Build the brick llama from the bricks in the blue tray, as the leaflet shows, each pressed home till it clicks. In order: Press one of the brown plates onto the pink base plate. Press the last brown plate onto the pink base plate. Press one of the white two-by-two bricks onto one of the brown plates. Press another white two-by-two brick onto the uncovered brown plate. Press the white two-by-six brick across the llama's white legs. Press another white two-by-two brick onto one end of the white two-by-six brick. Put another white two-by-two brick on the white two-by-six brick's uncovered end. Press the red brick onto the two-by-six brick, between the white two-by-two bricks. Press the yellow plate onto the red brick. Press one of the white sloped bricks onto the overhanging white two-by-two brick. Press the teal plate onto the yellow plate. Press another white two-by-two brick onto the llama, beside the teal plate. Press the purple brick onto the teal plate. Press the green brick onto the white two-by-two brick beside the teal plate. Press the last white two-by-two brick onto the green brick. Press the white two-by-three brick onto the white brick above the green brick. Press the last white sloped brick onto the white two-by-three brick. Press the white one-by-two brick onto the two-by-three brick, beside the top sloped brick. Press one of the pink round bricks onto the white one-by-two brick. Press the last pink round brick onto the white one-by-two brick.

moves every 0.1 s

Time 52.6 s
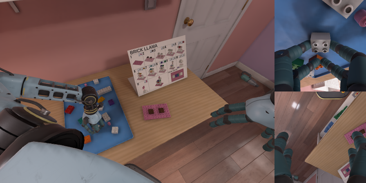C552 R571580279500600500412500548112t519434631i519566631m481566631r481434631e619541222 L440653305488594468594500465025t518521630i519479631m481495625r481506626e391554299

L504475500500499500500t500473488i500539477m500522486r500478486
L523470506500496500500
L544472513500492500500
L563480519500489500500t500474489i500540477
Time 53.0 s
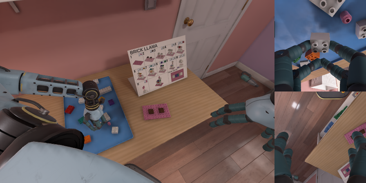C552 R571580279500600500412500548112t519434631i519566631m481566631r481434631e619541222 L447644308490594468595500469024t518520630i519479631m481496625r481506626e392554300

L573489523500487500500
L578495524500486500500
L580497524501486500500
L581497524501486500500
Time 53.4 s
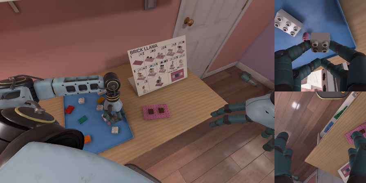C552 R571580279500600500412500548112t519434631i519566631m481566631r481434631e619540221 L468642315494594466598500482024t518520630i519479631m481496625r481506626e404577307

L581496524501486500500
L581497524501486500500
L580497524501487500500
L577499523501487500500
